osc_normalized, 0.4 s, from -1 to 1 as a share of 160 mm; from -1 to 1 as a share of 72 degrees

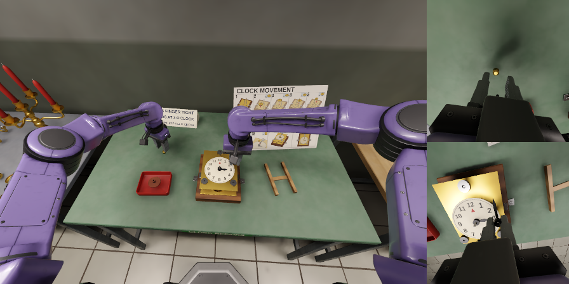R 500 -81 140, 0 0 -100, -7 -100 0, 15. L 638 239 51, 0 0 -100, -49 -87 0, 34. Base. Head 0 50. Camera 128 1 696, 64 0 -77, 0 -100 0

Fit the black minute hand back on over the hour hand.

[-0.026, 0.219, -0.031, 0.000, 0.000, 0.000, 1.00, -0.001, 0.008, 0.001, -0.004, 0.003, 0.005, 0.28, 0.000, 0.000, 0.000, 0.000, 0.000]
